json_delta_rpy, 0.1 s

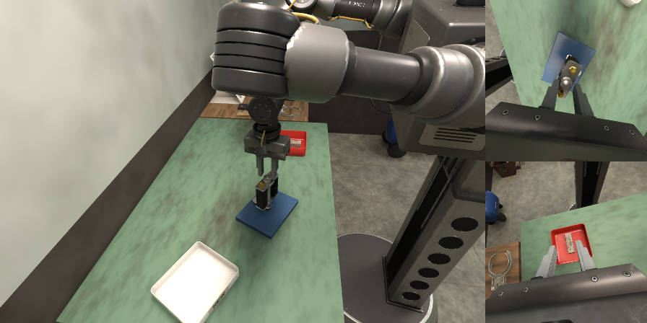R 483 -153 181, -64 -8 -77, -12 99 0, 36. L 439 215 168, 0 0 -100, 99 -11 0, 28. Camera 299 743 640, 29 -73 -62, -94 -32 -7

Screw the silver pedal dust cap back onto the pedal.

{"left": {"rotation": {"roll": 0.1, "pitch": 0.0, "yaw": 11.2}}}
